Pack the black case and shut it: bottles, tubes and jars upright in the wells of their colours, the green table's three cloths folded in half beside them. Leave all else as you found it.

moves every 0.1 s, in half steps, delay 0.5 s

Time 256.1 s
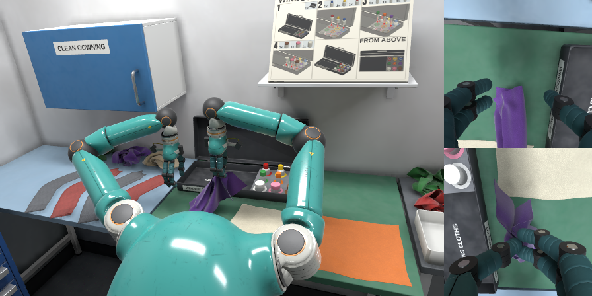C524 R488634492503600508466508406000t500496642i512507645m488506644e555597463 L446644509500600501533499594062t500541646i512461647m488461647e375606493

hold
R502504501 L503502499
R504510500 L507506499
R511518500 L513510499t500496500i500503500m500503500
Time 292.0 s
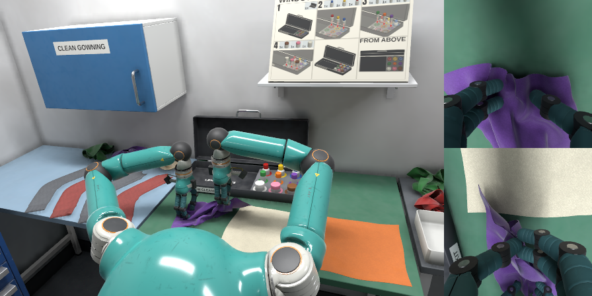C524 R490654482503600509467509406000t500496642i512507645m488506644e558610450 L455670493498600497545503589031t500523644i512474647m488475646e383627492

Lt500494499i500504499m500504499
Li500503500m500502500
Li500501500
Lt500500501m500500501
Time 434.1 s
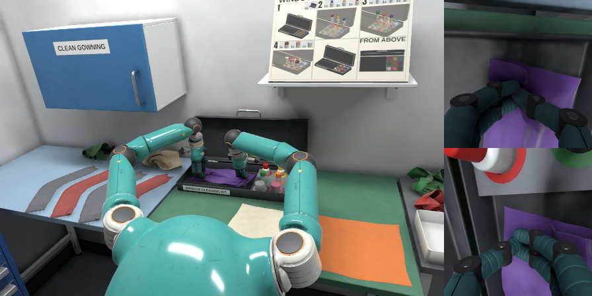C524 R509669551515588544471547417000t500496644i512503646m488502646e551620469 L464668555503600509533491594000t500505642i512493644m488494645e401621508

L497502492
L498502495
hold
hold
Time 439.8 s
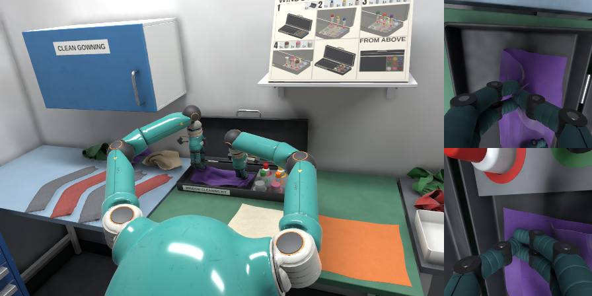C524 R509669551515588544471547417000t500496644i512503646m488502646e551620469 L465652549503600508533491594000t500505642i512493644m488494645e402614506

hold
hold
L500500500
hold
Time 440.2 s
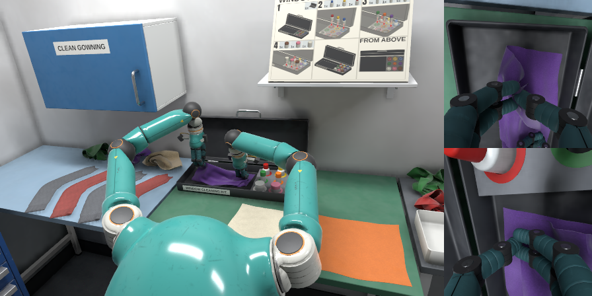C524 R509669551515588544471547417000t500496644i512503646m488502646e551620469 L466650549504599510533490594000t500505642i512493644m488494645e402613506

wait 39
L500500504
L499502508503500499500
L498508514
L496510520503500499500
L497512523505500498500
L496512524505500498500
L497514523504500500500
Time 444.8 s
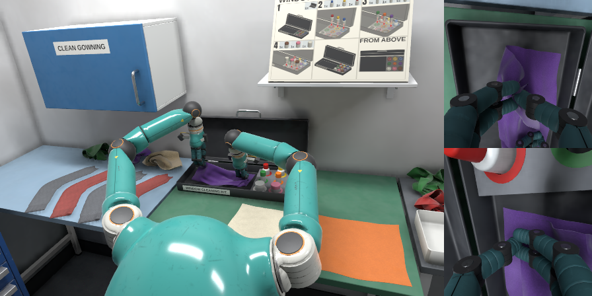C524 R509669551515588544471547417000t500496644i512503646m488502646e551620469 L466650549504599510533490594000t500505642i512493644m488494645e403613506

L498516521504500500500
L499516519505500498500
L497518518505500498500
L497520516505500498500
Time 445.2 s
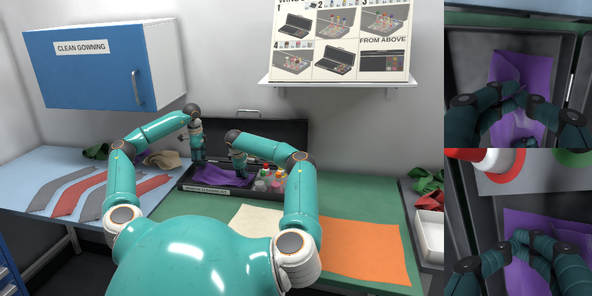C524 R509669551515588544471547417000t500496644i512503646m488502646e551620469 L465652554505599513533486593000t500505642i512493644m488494645e403615506

L497520516
L499518513503500499500
L501514509503500499500
L500508506503500499500
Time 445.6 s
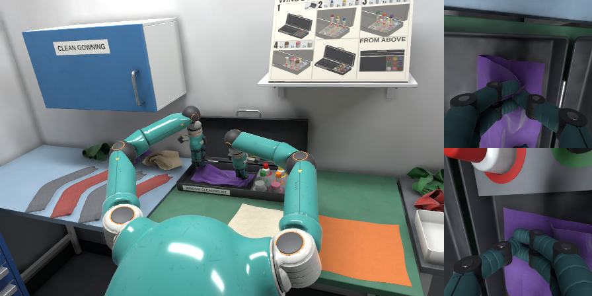C524 R509669551515588544471547417000t500496644i512503646m488502646e551620469 L465655558506599516533483593000t500505642i512493644m488494645e403616507

L500504504
hold
hold
L500500500
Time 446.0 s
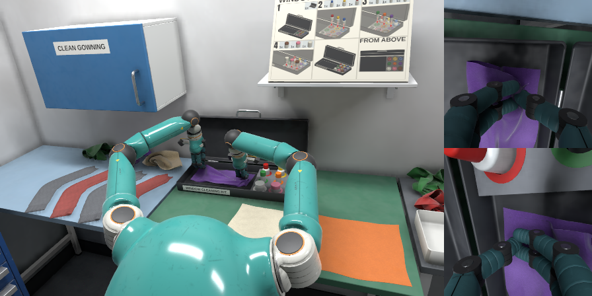C524 R509669551515588544471547417000t500496644i512503646m488502646e551620469 L465660562507598519533480592000t500505642i512493644m488494645e402619507

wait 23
L499502502
L498504504
L500510506503500499500
L501514507
L499516508503500499500
L501514509505500498500
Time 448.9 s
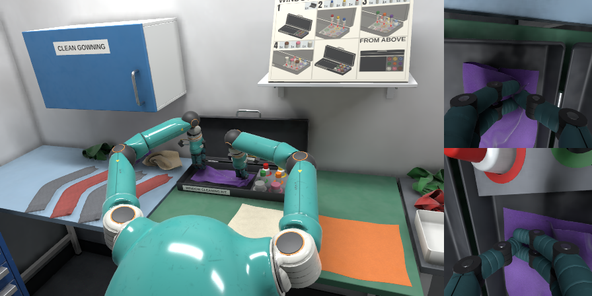C524 R509669551515588544471547417000t500496644i512503646m488502646e551620469 L465660562507598520533479592000t500505642i512493644m488494645e402619507

L501514509
L500514506503500499500
L500512506
L500510504
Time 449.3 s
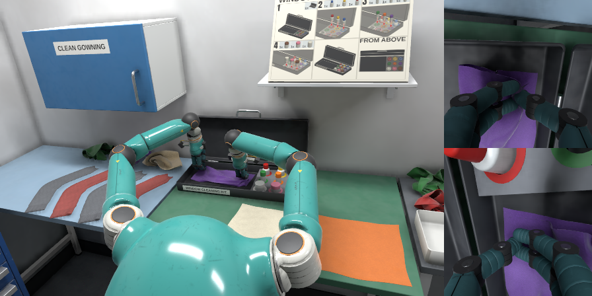C524 R509669551515588544471547417000t500496644i512503646m488502646e551620469 L465663564508598521532478592000t500505642i512493644m488494645e401621507

L501508503
L499504502503500499500
hold
L500500500500500500500
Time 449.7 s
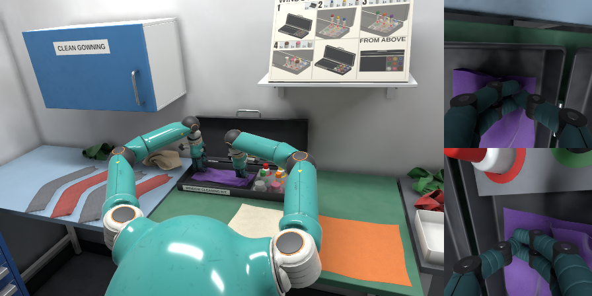C524 R509669551515588544471547417000t500496644i512503646m488502646e551620469 L465666566509597523532475591000t500505642i512493644m488494645e400622507

hold
hold
hold
hold
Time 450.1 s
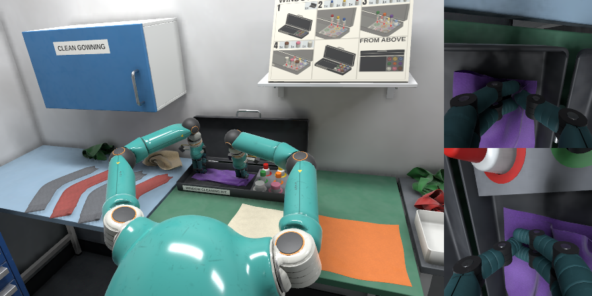C524 R509669551515588544471547417000t500496644i512503646m488502646e551620469 L465667566509597524532474591000t500505642i512493644m488494645e400623508

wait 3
Lt500489494i500510496m500511495
Lt500497498i500503498m500503498
Lt500508502i500494501m500494501
Lt500512503i500491502m500491502
Lt500513504i500490502m500490502
Lt500507502i500494501m500494501
Lm500497501
Li500498501m500498501
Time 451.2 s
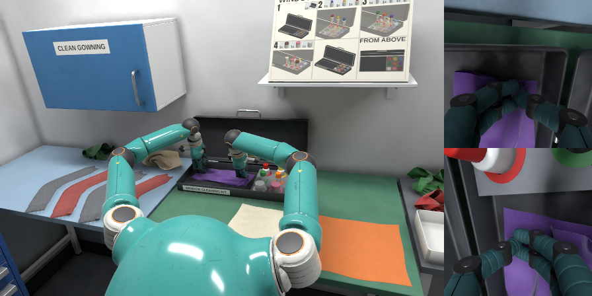C524 R509669551515588544471547417000t500496644i512503646m488502646e551620469 L465667566509597524532474591000t500505642i512493644m488493645e400623508

Li500498501
Lm500498501
Li500497502
hold
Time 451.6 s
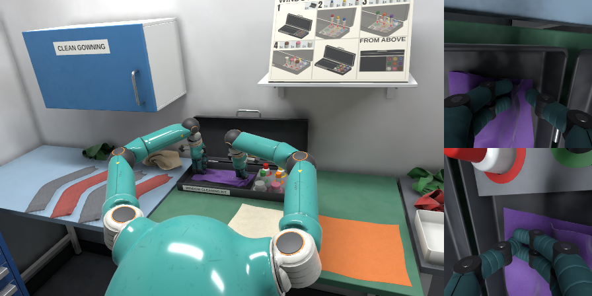C524 R509669551515588544471547417000t500496644i512503646m488502646e551620469 L465667566509597524532474591015t500517645i512485646m488485647e400622508

Lm500497501
hold
R500498500 L500502500i500496501m500497500
R500492500 L500496500i500495501
R499482497 L500488500t500503500i500492501m500494500
R498468495497500501500 L499476497m500497500
R499458493496500500500t500506497 L500466496t500504500i500497500m500498500
R498456488493500501500t500502498i500500499m500499498 L499462491i500500499
R498458484492500503500t500496500i500505500m500505500 L502460490497500501500t500503500i500500499m500498500e506478496
R499458482490500502500t500490501i500510501m500511501 L503460488e508476497
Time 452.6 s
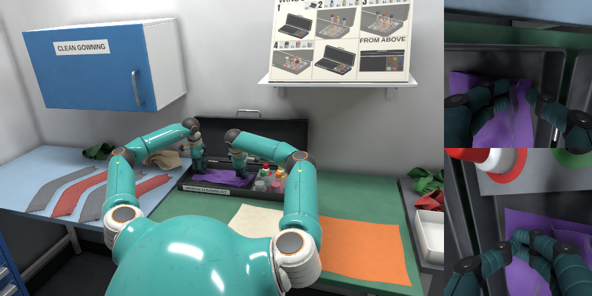C524 R509668551515588544471547417000t500496644i512503646m488502646e551620469 L465666566509597524532474591018t500518645i512482647m488482647e400622508

R501460483490500504500t500492501i500507501m500508501 L504462484497500501500t500503500i500498500m500497500e506478496
R499462482490500504500t500491501i500509501m500509501 L503464482497500501500m500498500
R501462481490500502500 L504464484497500501500t500503500i500497500m500497500
R500462480490500504500t500494500i500506500m500506500 L504462484497500501500i500498500m500498500
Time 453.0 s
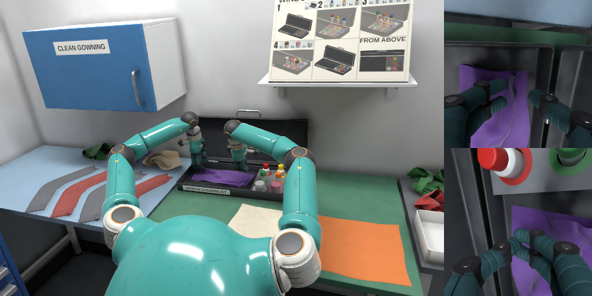C524 R509660548514590540470543415000t500496644i512503645m488503646e550616468 L464659565509597524532474591025t500522645i512478647m488479647e401620507

R501464483490500504500t500495500i500505500m500505500 L504464486497500503500t500502500i500498500m500498500
R499468487492500503500i500504500m500504500 L503470488
R498476488495500502500t500497500i500503500m500503500 L502478490
R500484494496500500500i500502500m500502500 L500486494498500499500
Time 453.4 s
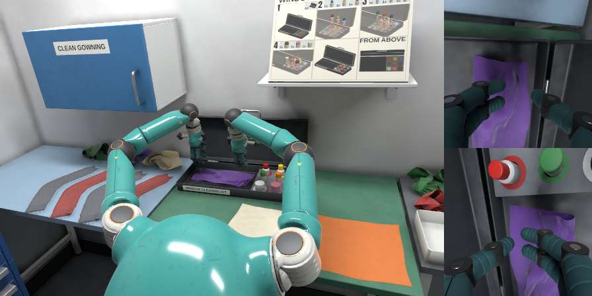C524 R509651544512593534469536412010t500486645i512513646m488513647e548611467 L465650561508597522532476592030t500525646i512477647m488477647e402615506

R502492496 L501492498
hold
hold
hold
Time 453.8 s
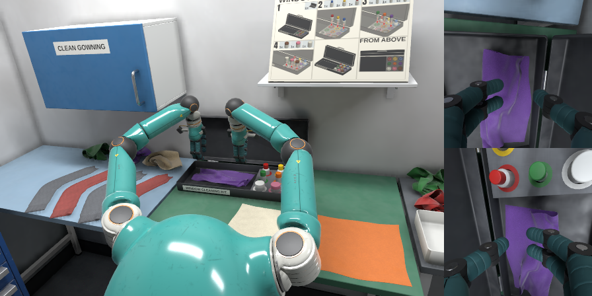C524 R509643540509596527468528410022t500480645i512519646m488519647e546607466 L466643558507598520533479592035t500527646i512475647m488474647e404611506

R503498493t500499500i500501500m500501500 L502498490499500502500t500501500i500499500m500499500
R507498479497500501500t500496500i500504500m500504500 L506498476t500502500i500497500m500498500
R513498460495500502500t500497500 L512496455497500501500t500502500
R518496447495500502500t500497500i500504500m500504500e552490481 L516496437493500501500t500503500i500497500m500497500
R519494439492500503500t500496500i500504500m500504500 L517494429493500501500
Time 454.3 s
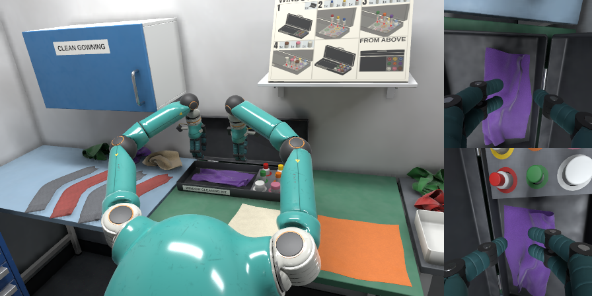C524 R509642540509596526468527409024t500479645i512520646m488520647e546607466 L466642558507598519533479592035t500527646i512475647m488474647e404610506

R520494437492500503500t500496500i500504500m500504500 L518494427493500501500t500503500i500497500m500496500
R519496439492500503500t500495500i500505500m500505500 L517496429493500501500
R521496440492500503500 L518496432492500503500t500503500i500497500m500497500
R520496437490500502500t500496500i500505500m500505500 L519496430492500503500
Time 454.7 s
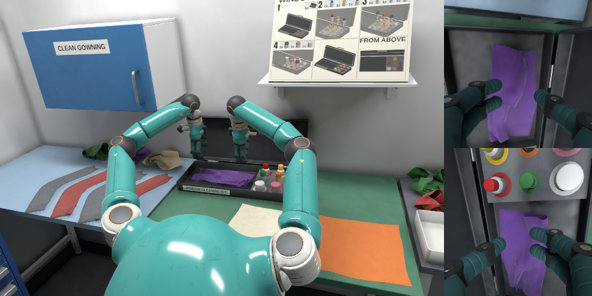C524 R511641533508597524468525409030t500476645i512523647m488523647e554606463 L468641551506598518533481593039t500529646i512472647m488473647e403610505

R524496434490500502500t500496500 L521498429493500501500t500502500i500498500m500498500e508486497
R526498433492500503500i500503500m500503500e548490464 L523500431493500501500
R528502429492500503500t500498500i500502500e548476453 L524504432493500501500
R530506430492500503500e547486455 L528508434495500502500
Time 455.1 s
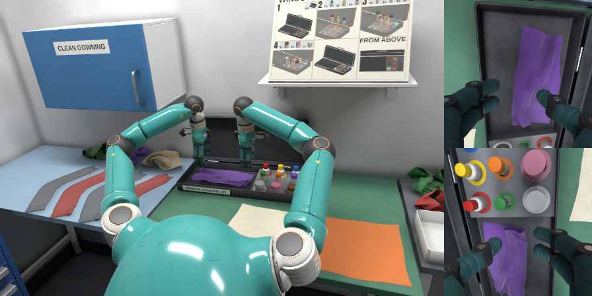C524 R515640521507598519467521408038t500472645i512527647m488527647e563605460 L471640537505599514533485593044t500531646i512470647m488469647e402609504

R531508431493500501500e548500458 L530508434495500502500
R533512432491500501500e546506459 L532508435492500503500
R533510432490500502500e546506454 L530508434492500503500
R533510432492500503500 L530510434493500501500
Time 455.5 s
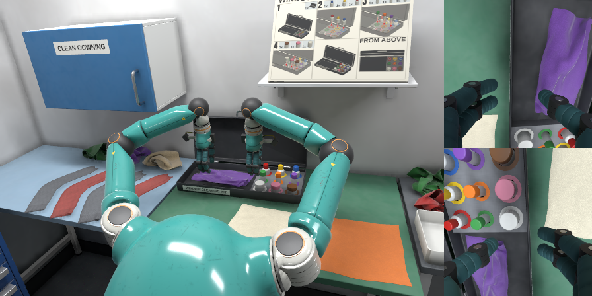C524 R521640505504599513467514407048t500467645i512532647m488532647e576603450 L477640519503600509533490594049t500534646i512468647m488467647e405606504

R533508432493500501500 L530508434493500501500
R533510432493500501500 L530508434493500501500
R533510432492500503500 L529510436493500501500
R533512432492500503500 L529514436495500502500
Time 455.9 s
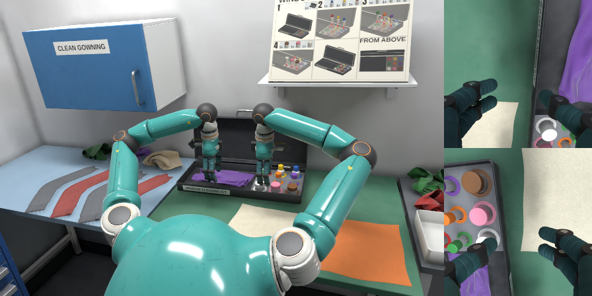C524 R528642489503600508467508406049t500467645i512533647m488532647e587603440 L484642505501600505533495594049t500534646i512467647m488467647e412604504

R531518433493500501500 L528518438495500502500
R525532441495500502500 L523532445
R518546451e525512446 L518546453496500500500
R512548462 L512548466
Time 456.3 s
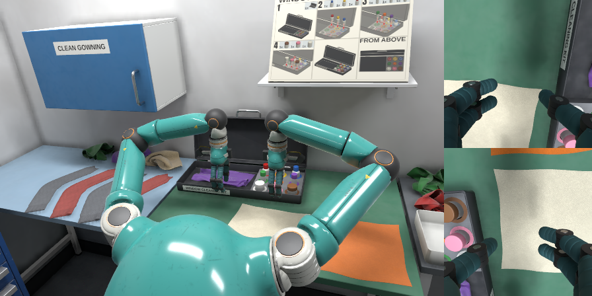C524 R535643476501600504467504406049t500467645i512533647m488532647e594605432 L489643492500600501533499594049t500534646i512467647m488467647e418603504

R506540474498500499500 L507540479
R504530486 L504528486
R503518493 L503516493
hold
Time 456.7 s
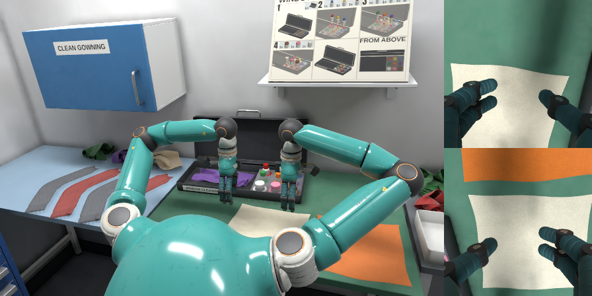C524 R542648461499600499467499406049t500466645i512533647m488532647e601608419 L496648478499600498533502594049t500534646i512467647m488467647e427603504

L500502500
hold
R500500500
L500500500
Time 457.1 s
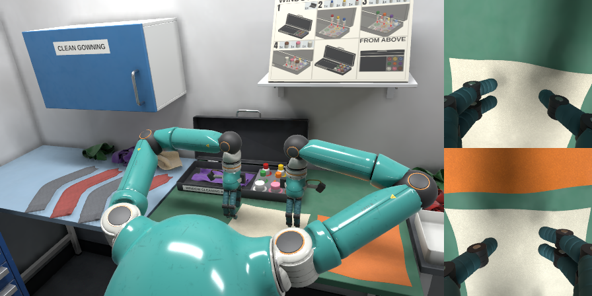C524 R544657455499600498467498406049t500466645i512533647m488532647e604610412 L498657473499600497533504594049t500534646i512467647m488467647e430607505

R500504500 L500504500
R498510499 L500508500
R497518501 L501516503
R497524501 L501524503
R497528501 L501528503
R496528498 L501528503
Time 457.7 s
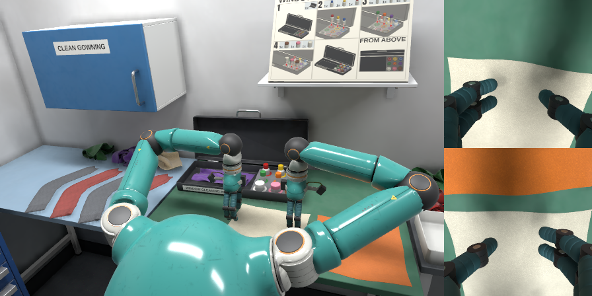C524 R544658454499600498467498406049t500466645i512533647m488532647e605611412 L498658472499600497533504594049t500534646i512467647m488467647e430607505

R496528498497500501500 L501526503e499506502
R498528499 L501526503
R500524500500500500500 L500522500
R500518500 L500516500
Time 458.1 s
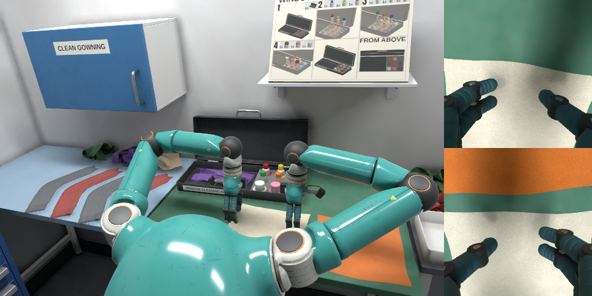C524 R543661454499600498467498406049t500466645i512533647m488532647e605612412 L498661473499600497533504594049t500534646i512467647m488467647e431609506

R500512500 L500510500
R500508500 L500508500
hold
L500506500497502501500
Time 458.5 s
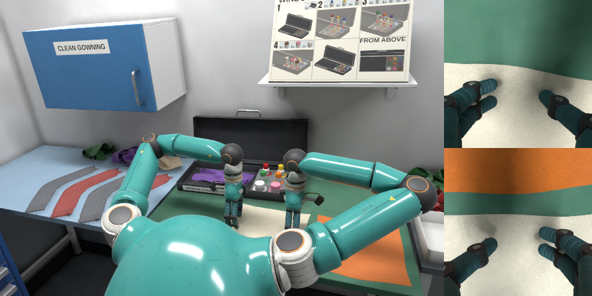C524 R543668454499600497467497406049t500466645i512533647m488532647e605614413 L498667473499600497533504594049t500534646i512467647m488467647e431611507

hold
Rt500499501 L500506500497500501500t500502501
Lt500501501m500501500
R500504500500500500500
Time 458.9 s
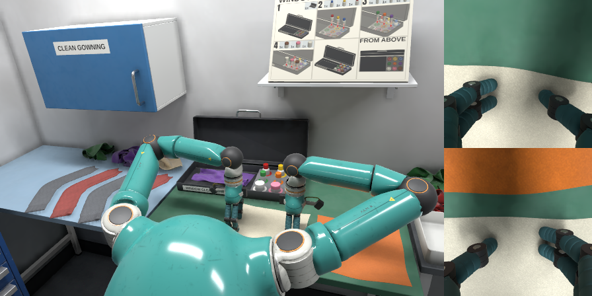C524 R543671454499600498467498406049t500467645i512533647m488532647e606615413 L498669473499600497533503594049t500533645i512467647m488467647e431612507

R499506502t500501500i500499500m500499500 Lt500500501i500501500
R501506503t500504499i500497499m500496499 Lt500496499i500504499m500503499
Rt500508498i500493499m500493498 L501506503t500497500i500503500m500503500
R500506504t500514497i500489498m500488498 L503506503t500494499i500504499m500504499
R502504505t500520495i500485497m500483497 L501506503t500498500i500503500m500503500
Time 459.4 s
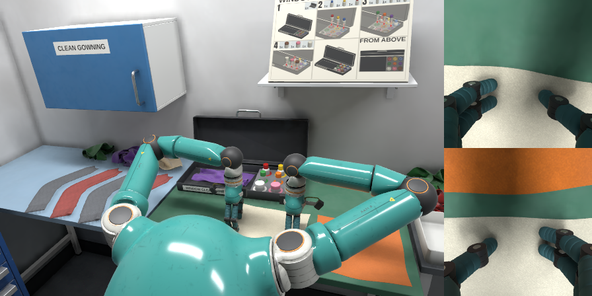C524 R543670454499600498467498406049t500467646i512533647m488532647e606615413 L498669473499600497533503594049t500533645i512467647m488467647e431612507

R502504505t500518495i500483497m500485497 L501506503t500497500i500503500m500503500
R502502505t500511497i500487498m500489498 L501506503t500491498i500507499m500507499
R502500505t500503501i500494500m500495500 L501506503t500500501i500501500m500501500
R502500505t500498502m500499501 L501504503t500494499i500505499m500505499
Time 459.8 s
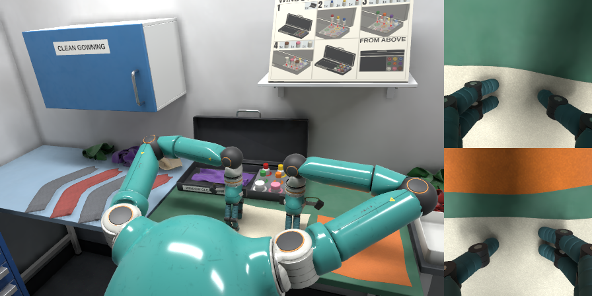C524 R543671454499600498466498406042t500471644i512530646m488529646e606616414 L499669474499600497533503594044t500531645i512470646m488470647e431612507

R502500505t500495503i500502502m500503502 L501504503t500499501i500501501m500502501
R502500505t500492503i500505502m500506502 L502504505t500499500i500501500m500501500
R502500505t500490503i500506502m500508502 Lt500492499i500506499m500506499
Rt500492503i500506502m500507502 L501504503500500500500t500500501i500500501m500500501
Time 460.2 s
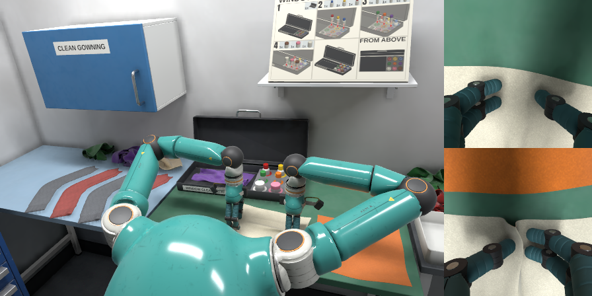C524 R543671455499600498467498406008t500490640i512516643m488514643e606616414 L499669475499600497533503594037t500528645i512474646m488474646e431613507

R501502503t500492503i500506502m500506502 L501504503t500494499i500505499m500505499
Rt500492503m500505502 L500504500t500500502i500500501m500500501
Ri500505501m500505501 Lt500496499i500504499m500504499
Rt500492502i500504501 Lt500501501i500499501m500499501
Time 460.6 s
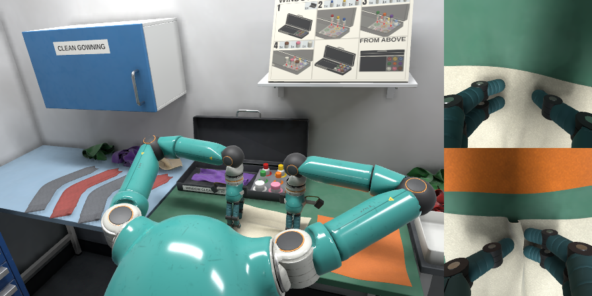C524 R543671456499600498467498406012t500486643i512516645m488514645e605616414 L499669476499600497533503594031t500525644i512477646m488477646e431613507

Rt500492502m500504501 Lt500501501
Rt500491502i500503501 Li500498501m500497501
R502498501503500499500 L499498497504500500500t500502501i500498500m500498500
R500490500505500498500t500489502i500505501m500505501 L499492497508500497500t500505501i500496500m500496500
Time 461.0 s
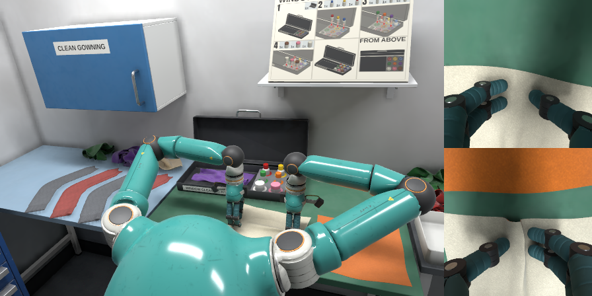C524 R544671457499600498467498406022t500481645i512520646m488520646e605616414 L499669476500600497533503594024t500521645i512480646m488480646e431613507

R500490496t500495501i500503500m500502500 L499490497505500498500m500497500
R498494495t500499499i500503499m500502499 L497492497i500496500m500496500
R498498495t500502499i500501499 L498498495t500502500i500497500m500497500
R498500495t500500499i500503500m500503500 L498500495t500503500i500496500m500496500
R498500495m500503500 L498500495t500504500i500496500m500496500
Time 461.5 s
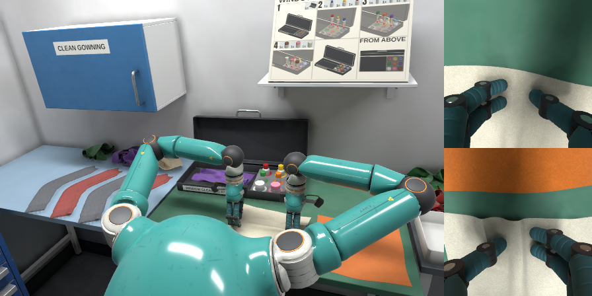C524 R544670457500600499467499406030t500475646i512523647m488523647e605616414 L499669476500600499533501594026t500522645i512479647m488479647e431612507

R498500495t500497500i500504500m500504500e500492496 L500500496
R498500495t500497500i500504500m500504500 L500500496t500504500i500496500m500496500
R498500495t500497500m500504500 L498500495
R498502495t500497500i500503500m500504500 L498500495t500504500i500496500m500496500
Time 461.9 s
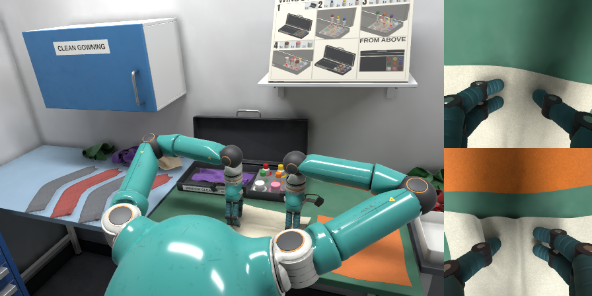C524 R543669456500600501467501406037t500471646i512526646m488525647e605615414 L499668475501600501533499594034t500526646i512475647m488475647e431611507

R500502496 L498502495
R499506497i500502500 L499504497
R500508500t500499500 L500508500
R500508500 L500510500
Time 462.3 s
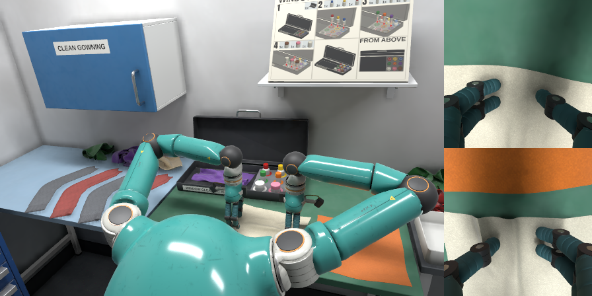C524 R543669455500600501466501406043t500469646i512530647m488529647e605614413 L499668474501600501533499594042t500530646i512471647m488471647e431610507

R500508500 L501508498
R500506500 L500504500
L500504500
hold
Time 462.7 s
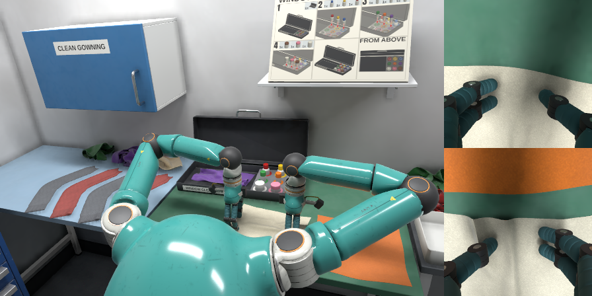C524 R543670454500600500467501406049t500467646i512532647m488533647e606614413 L498668473501600501533499594049t500534646i512467647m488467647e431611507

hold
Rt500503499i500499500m500498500 L501504503t500497499i500502500m500502500
R501504503t500508498i500495499m500494499 L502504505t500492498i500505499m500505499
Rt500515496i500489498m500489498 L502504505t500485497i500511498m500511498
